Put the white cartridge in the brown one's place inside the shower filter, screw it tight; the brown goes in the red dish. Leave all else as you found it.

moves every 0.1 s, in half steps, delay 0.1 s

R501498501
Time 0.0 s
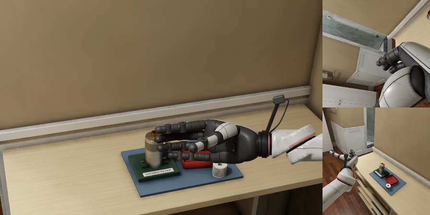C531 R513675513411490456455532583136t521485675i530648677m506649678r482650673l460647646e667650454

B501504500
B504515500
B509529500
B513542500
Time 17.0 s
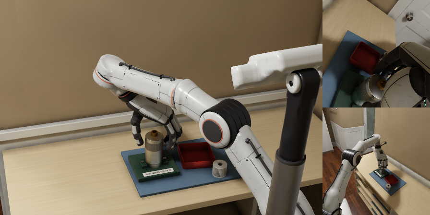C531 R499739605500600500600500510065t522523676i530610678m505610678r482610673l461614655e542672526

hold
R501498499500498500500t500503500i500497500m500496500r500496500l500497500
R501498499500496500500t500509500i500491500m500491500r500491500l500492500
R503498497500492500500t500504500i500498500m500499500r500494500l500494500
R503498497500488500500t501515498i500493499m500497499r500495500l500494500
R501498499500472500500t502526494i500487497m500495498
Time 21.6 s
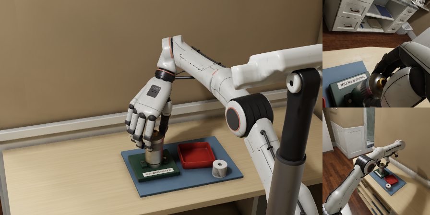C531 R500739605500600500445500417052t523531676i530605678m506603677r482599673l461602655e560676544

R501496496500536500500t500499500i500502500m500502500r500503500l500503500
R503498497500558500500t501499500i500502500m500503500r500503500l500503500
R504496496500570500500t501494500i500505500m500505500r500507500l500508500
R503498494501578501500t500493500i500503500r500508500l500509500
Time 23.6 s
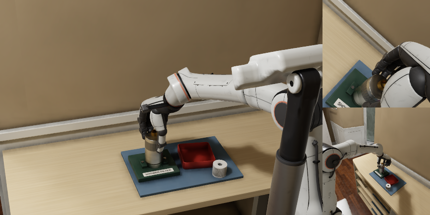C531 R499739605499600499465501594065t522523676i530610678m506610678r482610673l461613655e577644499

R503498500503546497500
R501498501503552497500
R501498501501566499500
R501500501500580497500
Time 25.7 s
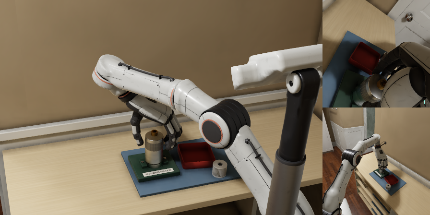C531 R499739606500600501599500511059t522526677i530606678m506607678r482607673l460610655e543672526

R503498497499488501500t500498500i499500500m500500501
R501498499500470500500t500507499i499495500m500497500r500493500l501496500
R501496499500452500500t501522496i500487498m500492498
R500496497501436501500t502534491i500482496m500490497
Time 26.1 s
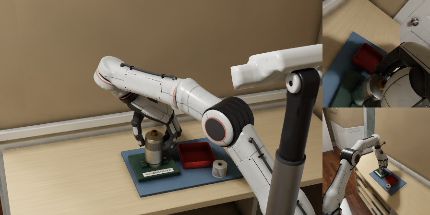C531 R499740606500600500596500527052t522530676i529603678m506603678r482601673l461604655e546666521

R503496497501422501500t502533491i500482496
R503494497501414501500t502533491i499481495m501489497r500498500l500497500
R503496497501410501500t502531492i499481496
R503496497501408501500t501528493i499483497m501491498
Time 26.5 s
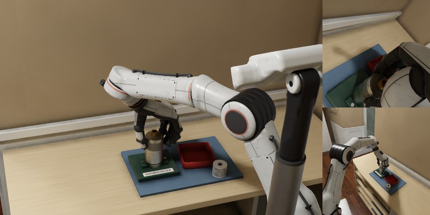C531 R499740605500600499565500576049t522532676i530602678m505602678r483597673l461600655e559653509

R503496497500408503500t501526494i500484497
R503496497502410504500t501523495i500486497m500492498
R503496497502422504500t501521495i499487497m500493498
R503496497500434503500t501520496i499488498
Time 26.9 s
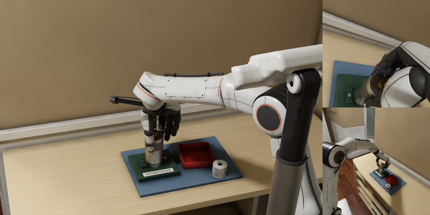C531 R499739605501600499503501600049t522532676i530602678m505602678r483597673l461599655e572646500

R501496499500440503500t501519496
R504496498500446503500t502518496i500489498
R504496498500454503500m501494499
R503496500500458503500
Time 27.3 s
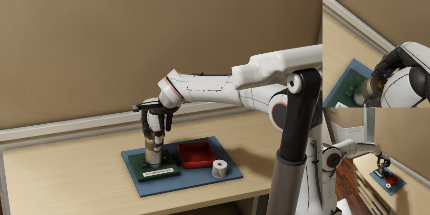C531 R499739605501600500457501590050t522531676i530602678m505602678r483597673l461599655e577644499

R503496500500460503500
R503496500500458503500
R503496500499458501500t501517497i499490498
R503496500499458501500
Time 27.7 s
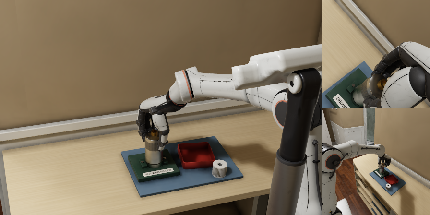C531 R499739605500600501434500575050t522531676i530602678m506602678r483597673l461599655e578645501

R501498499499458501500
R501496499499456501500m500495499
R503496500499452501500
R503496500499446501500
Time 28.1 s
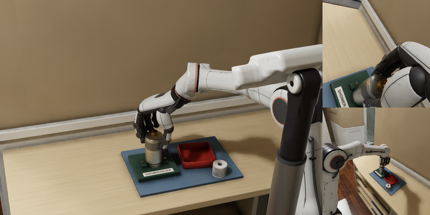C531 R499739605501600501413500549050t522531677i530602678m506601678r483597673l461599655e578646507

R503496500499440501500
R503496500499434501500t499517496i500491498
R503496500497422500500
R503496500497416500500t499516497
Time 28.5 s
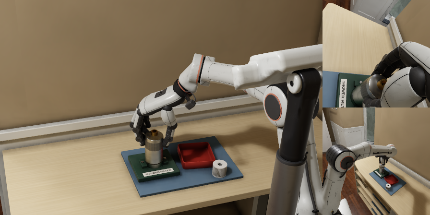C531 R500739605500600502400500504050t523531677i530602678m505601678r483596673l461599655e574652519

R504496501497412500500
R504496501497414500500t499517496
R501496501496420499500i499490498
R501496501497426497500
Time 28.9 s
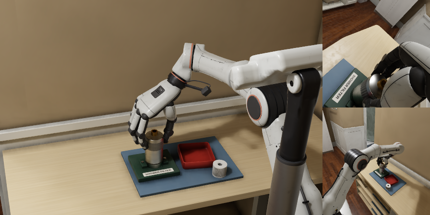C531 R500739605499600502418500442050t523531676i530603678m506602678r483597673l461599655e566666536

R501496501497436497500t498517497i499489498
R503496500497464497500t498518497i499488498m501494498
R501496499
Rt497517496
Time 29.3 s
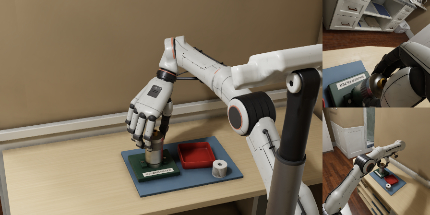C531 R500739605498600501445500416050t523532677i530603678m506602679r483597673l461599655e561676543

hold
Rt498511498i500492499m500496499
R501496499500498497500t500503500i500498500m500499500
Rt500499500i500501500m500501500r500501500l500501500
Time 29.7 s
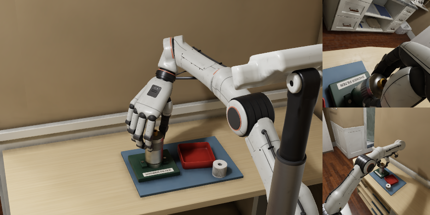C531 R500739605499600500445500416050t523532677i530603679m506602679r483596673l461599655e560676544

R501498499499504499500t500499500i500501500m500501500r500502500l500502500
R504498498500514500500t499499500i500502500m500502500r500503500l500503500
R504498498500538500500t500498500i500502500m500503500r500503500l500503500
R504496496500560500500t499494500i499506500m500506500r500508500l500508500
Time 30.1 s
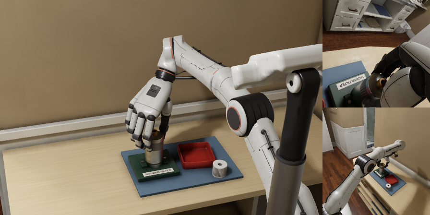C531 R500739606499600500439500421055t523529677i530606679m506604679r482599673l461601655e562672541

R503496494500572500500t499494500r500511500l500511500
R501496496501578501500i500502499m500503499
R503498497501582501500t499499500
R503496497501584501500t499500500
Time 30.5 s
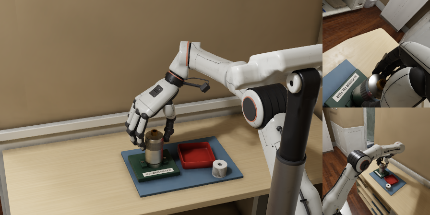C531 R499739605500600499407500464065t523523677i530610678m506610678r482610673l461612655e571658528

R503496494503584500500
R501498496504580501500
R501498496504572501500
R503496497503560500500
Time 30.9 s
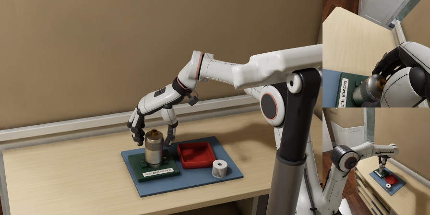C531 R499739605500600499403500524065t522523677i530610678m506610678r482610673l461613655e576648511

R501498496503554500500
R501498496503552500500
R500498497503548500500
R501498499501544499500
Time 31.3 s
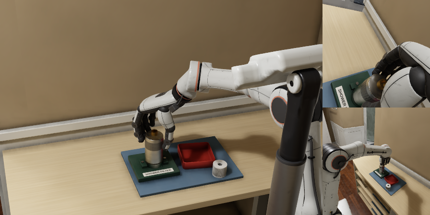C531 R499739605499600499421500561065t522523677i530610678m506610678r482610673l461613655e578645503

R501500499501542499500
R500496497501542499500
R500498497501542499500
R501498499503542497500
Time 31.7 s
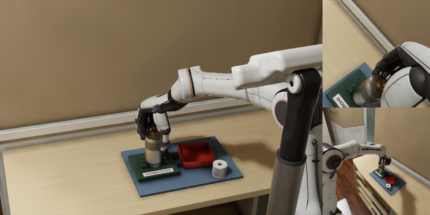C531 R499739605499600499444500583065t522523677i530610678m506610678r482610673l461613655e578644499

R501498499503542497500
R501498499501544499500
R500498500501546499500
R501498501500554497500
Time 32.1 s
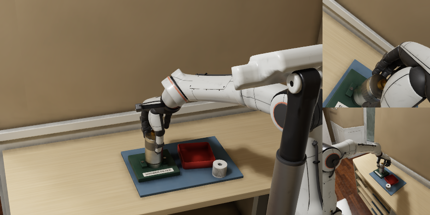C531 R499739605499600499474500597065t522523677i530610678m506610678r482610673l461613655e576645499

R501498501500568497500
R501498501501580496500
R501498501501588496500
R501500501501590496500
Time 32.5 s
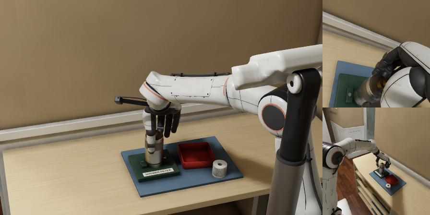C531 R499739605499600500527501596065t522523677i530610678m506610678r482610673l461613655e566648504

R504500501500592497500
R503500500500588497500
R504498501500584497500
R503500500499576499500
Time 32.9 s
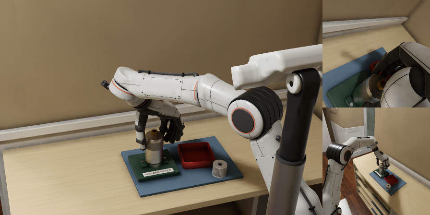C531 R499739605499600501581501559065t522523677i530610678m506610678r482610673l461613655e551659516

R504500498499574499500
R504500498497564497500
R503502500499538499500
hold
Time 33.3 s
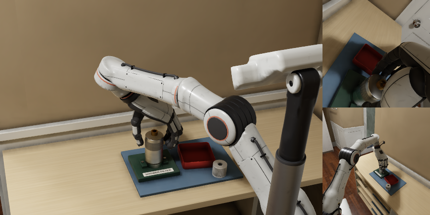C531 R499739606499600500599501512065t522523677i530610678m506610678r482610673l461613655e543672526

R503498497
hold
Rt500504500i500497500m500497500r500496500l500498500
Rt500506500i500492500m500491500r500491500l500493500
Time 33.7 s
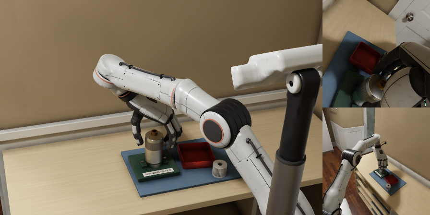C531 R499739606500600500599500511064t522524677i530609678m506609678r482610673l461612655e542672526

R503498497499498499500i500490500m500490500r500495500l500490500
R503498497499494499500t499505500i500496500m500495500r500494500l500497500
R501498499500486500500t499500500i499500500m499500500r500496500l500496500
R501496499500468500500t500514497i499494499m500497499r500495500l500496500
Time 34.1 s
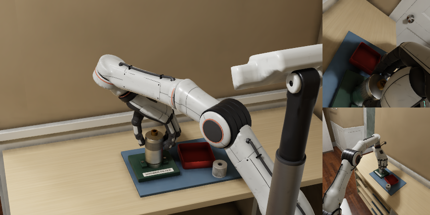C531 R499739605500600499599500516053t522528677i530604678m506602678r482601673l461605655e543671525

R501496499500450500500t502527494i499486497m500493498
R501496496501434501500t502535490i500481496m501490497
R503496497501424501500t502531492i500482496
R503496497500418503500t501530492i500481496m501489497r500498500l500498500
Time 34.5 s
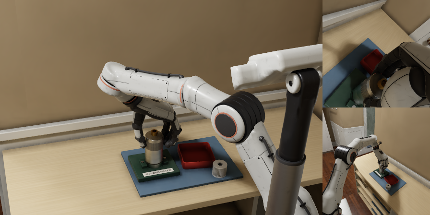C531 R499739605501600499581500559049t522532676i530603678m506602678r483598673l461601655e551659515

R501496499500414503500t501528493i499482496
R501496499500410503500t501525494i499484497m500490498
R503496497500406503500t501523495i499486497m500491498
R503496497502412504500t501521496i499487498m500492498
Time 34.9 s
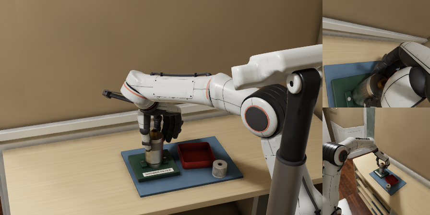C531 R499739605502600499527501596049t521532676i530602678m505601678r483596673l461599655e566648504

R503496497502424504500t501519496i499488498
R503496497499434504500t501518496i500489498m501493498
R503496497499440504500t501517496
R503496497500448503500t501516497i500490498
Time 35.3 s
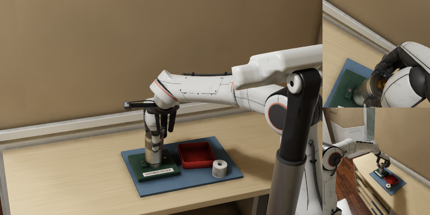C531 R499739605501600500474501597050t521531677i530602678m505601678r483596673l461599655e576645499

R503496497500454503500m500494498
R503496497497458503500
R501496499497458503500
R501496499499458501500m501493499
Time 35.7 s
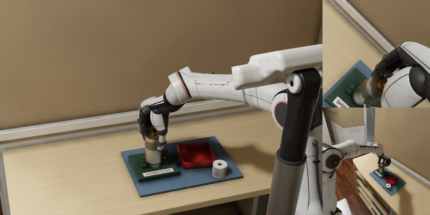C531 R499739605501600500443501582050t521531677i530602678m505601678r483596673l461599655e578644500

R503496497499456501500
R503496497499456501500t502518496i499490498
R503498497499456501500
R501496499499456501500
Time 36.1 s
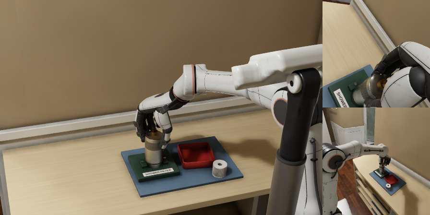C531 R499739605501600501419500559050t521531677i530602678m506601678r483596673l461599655e578645503

R501496499499450501500t502517496
R504496498499442501500
R504496498499440501500
R504496498497432500500
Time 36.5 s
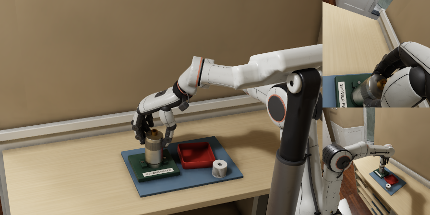C531 R499739605500600501401500516050t522530676i529602678m506601678r483596673l461599655e576648512

R504496498497420500500t501519496
R503496500497414500500
R503496500497416500500
R503496500497416497500i500490498
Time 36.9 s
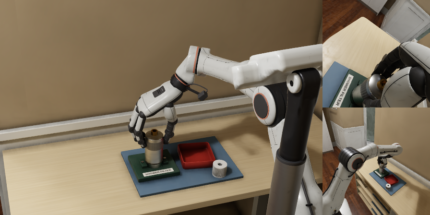C531 R500739605499600501408500461050t523530676i529602678m506600678r483596673l461599655e570659529

R503496500497424497500
R504496501497430497500
R504496501497438497500
R503496500497464497500t499518497m500494498
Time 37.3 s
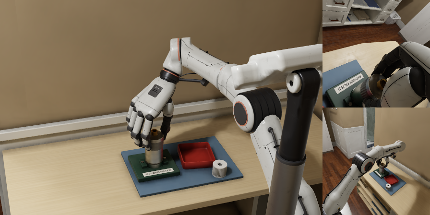C531 R500739605499600500441499419050t523531676i530602678m506601678r483596673l461599655e561674542

hold
R503496497500500497500
hold
Rt499516497
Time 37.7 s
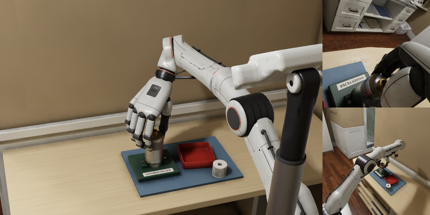C531 R500739605500600500444500417050t522531677i530602678m505601678r483596673l461599655e560676543

Rt499511498i500493499m500496499
R503496500500498500500t500503500i500498500m500499500
Rt500499500i500501500m500501500r500501500l500501500
R504498498500502500500t500499500i500501500m500501500r500502500l500502500
R503498497500512500500t500498500i500502500m500502500r500503500l500503500
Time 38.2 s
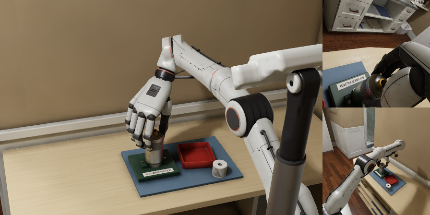C531 R500739605500600500445500417053t523529677i530604678m505602679r483597673l461599655e560676544

R503498497501536499500t500498500i500502500m500502500r500503500l500503500
R503498497501558499500t500494500i500506500m500507500r500508500l500508500
R503496497501568501500t499495500r500511500l500512500
R501496496501576501500i500502500
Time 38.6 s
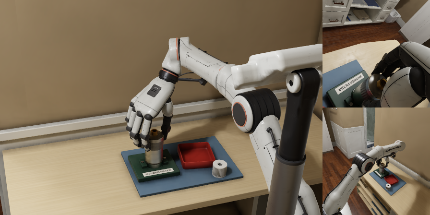C531 R500739605501600499422501437062t522525677i530609678m505607679r482604673l461607656e566665536

R501496496501582501500
R501496496503584503500
R503498497504584501500
R503498497504580501500
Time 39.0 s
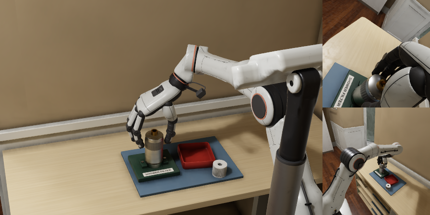C531 R499739605501600498400501493066t522523677i530609678m505610679r482610673l461614655e574652519

R500498497504572501500
R500496497504562501500
R500498497503556500500
R503498497503552500500
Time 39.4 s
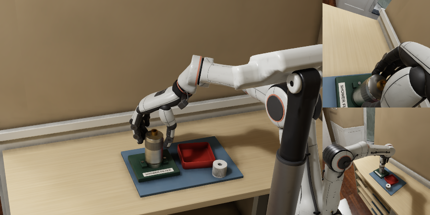C531 R499739605500600498410501544066t522523677i530609678m505610679r482610673l461614655e577646507

R503498497503548500500
R501498499504546498500
R500498497504544498500
R500498497501542499500
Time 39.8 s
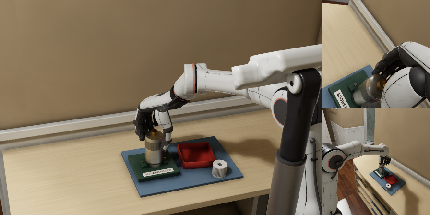C531 R499739605500600499432501573066t522523677i530609678m505610679r482610673l461614655e578645501

R501498499501542499500
R501500499501544499500
R500498497501546499500
R500498500503546497500
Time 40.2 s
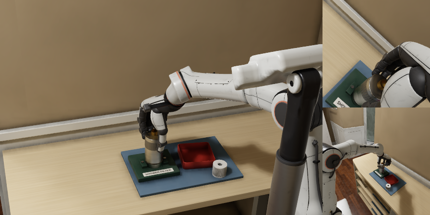C531 R499739605499600499459501591066t522523677i530609678m505610679r482610673l461614655e577644499

R500498500503544497500
R501498499501554499500
R503500500500570497500
R501500501501582496500
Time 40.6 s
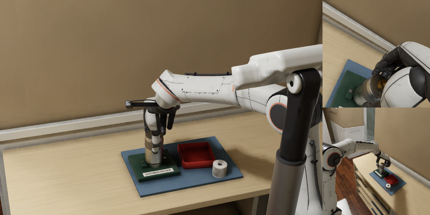C531 R499738605499600499505501600066t522523677i530609678m505610679r482610673l461614655e572646501

R501500501501586496500
R501498501500592497500
R503500500500590497500
R503502500500588497500
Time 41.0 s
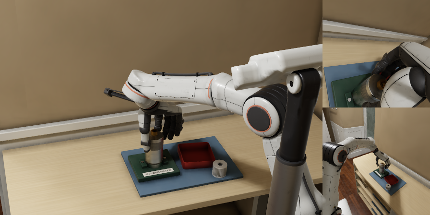C531 R499738605499600500559501580066t522523677i530609678m505610679r482610673l461614655e558653510

R503502500498584496500
R501500499497576497500
R504502498499572499500
R504502498499560499500
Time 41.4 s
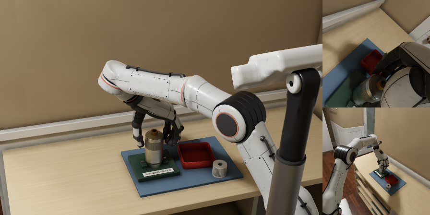C531 R499738605499600501597500526066t522523677i530609678m505610679r482610673l461614655e545667522

R504502498499536499500
hold
hold
hold
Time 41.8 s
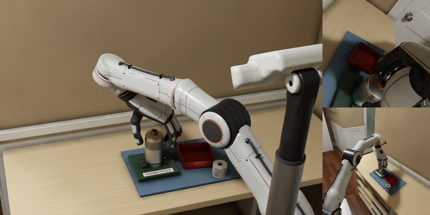C531 R499739605500600500599500510066t522523677i530609678m505610679r482610673l461614655e542672526

R501498499500498500500t500506500i499496500m501495500r500496500l500498500
R501498499500496500500t500508500i499494500m501494500r500495500l500497500
R501498499500494500500i500494500m500493500r500495500l500497500
R501498499500488500500t500505500i500494500m500494500r500494500l500497500
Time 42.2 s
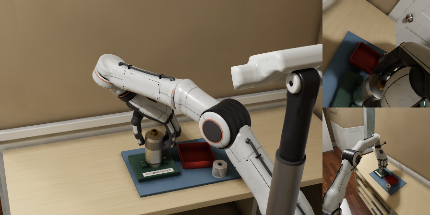C531 R499739605500600500599500513054t522529677i530605678m506604679r483605673l461611655e542672526

R501498499500470500500t499500499i500499499m500494499r500494500l500496500
R501498499500452500500t500506499i500496499m500497499r500493500l500494500
R500496497501436501500t501521496i500489498m500495498l500491500
R500496497500424503500t502533492i499482497m500492497
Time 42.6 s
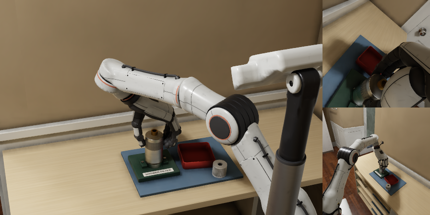C531 R499739606501600499589500545050t522531677i530603678m505602678r483597673l461603655e548663518

R501496496500416503500t503536490i499481496m501490497
R501496499501412501500t503536489i499479495m501488496r500499500l500498500
R503496497501410501500r500498500l500498500
R501496499500410503500
